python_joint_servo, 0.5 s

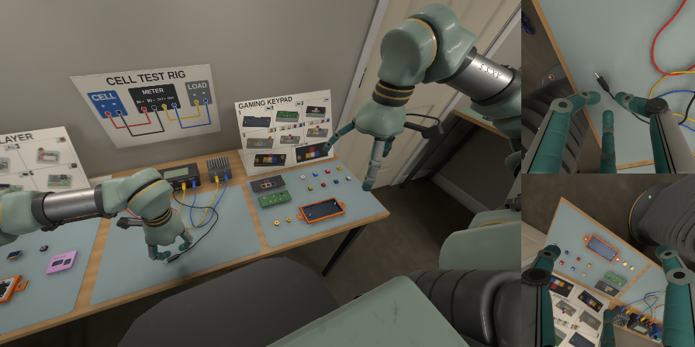R joints 109 76 -81 124 -125 142 86, 335 -381 284, 0 0 -100, 0 100 0, 142, tips 0 -82 147, 71 41 147, -71 41 147. L joints 85 28 -98 118 -134 107 66, 406 110 64, 1 9 -100, 99 15 3, 26, tips 0 21 147, 18 -11 147, -18 -10 147. Torso joints 333. Base. Camera 101 -32 588, 65 -26 -71, -37 -93 0
right.servo_j([1.910, 1.330, -1.418, 2.159, -2.186, 2.475, 1.502])
right.gripper.move(0.142)
right.move_thumb(0.000, -0.082, 0.147)
right.move_index(0.071, 0.041, 0.147)
right.move_middle(-0.071, 0.041, 0.147)
left.servo_j([1.482, 0.497, -1.717, 2.064, -2.335, 1.863, 1.147])
left.gripper.move(0.026)
left.move_thumb(0.000, 0.021, 0.147)
left.move_index(0.018, -0.011, 0.147)
left.move_middle(-0.018, -0.010, 0.147)
torso.move(0.333)
base.move(0.000, 0.000, 0.000)

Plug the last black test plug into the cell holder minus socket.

left.servo_j([1.436, 0.506, -1.685, 2.059, -2.351, 1.886, 1.303])
left.move_index(0.018, -0.010, 0.147)
left.move_middle(-0.018, -0.011, 0.147)
